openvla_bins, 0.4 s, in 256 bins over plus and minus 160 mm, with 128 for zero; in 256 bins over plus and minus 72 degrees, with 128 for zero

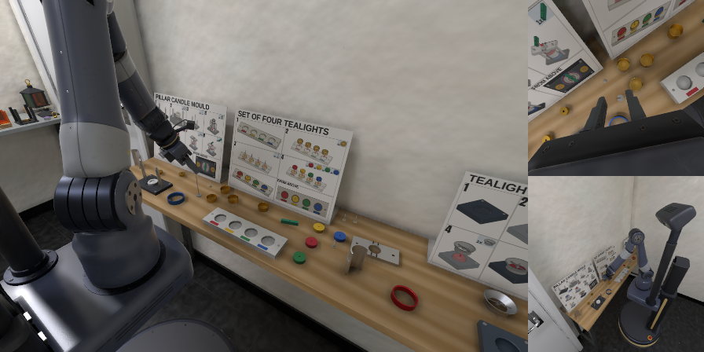R -246 -30 853, 38 62 69, 61 39 -69, 36. Base. Camera 535, 1 -86 -51

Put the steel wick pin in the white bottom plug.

127 160 150 128 128 128 83 128 128 128
